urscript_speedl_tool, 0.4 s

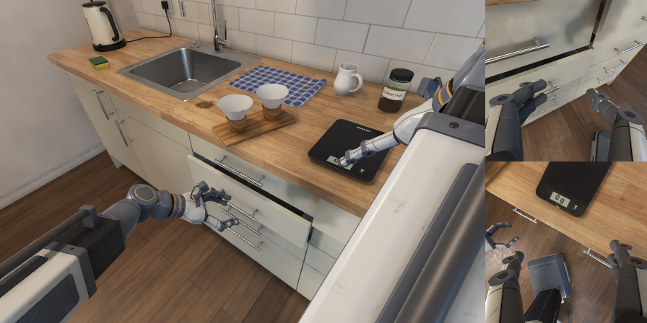R 241 309 310, -7 94 32, 99 11 -11, 126, tips 0 -75 146, 12 74 147, -12 74 147. L -64 575 418, 75 58 31, 37 2 -93, 60, tips 0 40 146, 12 -37 147, -12 -37 147. Camera 1370, -3 68 73, 100 4 0

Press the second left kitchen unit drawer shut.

speedl(in_tool([0.000, 0.001, 0.000, 0.00, 0.00, 0.00]), a=5) # right
rq_move(0) # right
set_thumb([0.000, 0.000, 0.000]) # right
set_index([0.000, 0.000, 0.000]) # right
set_middle([0.000, 0.000, 0.000]) # right
speedl(in_tool([-0.032, 0.080, 0.221, 0.09, -0.07, -0.12]), a=5) # left
rq_move(134) # left
set_thumb([0.000, 0.000, 0.000]) # left
set_index([0.000, 0.000, 0.000]) # left
set_middle([0.000, 0.000, 0.000]) # left
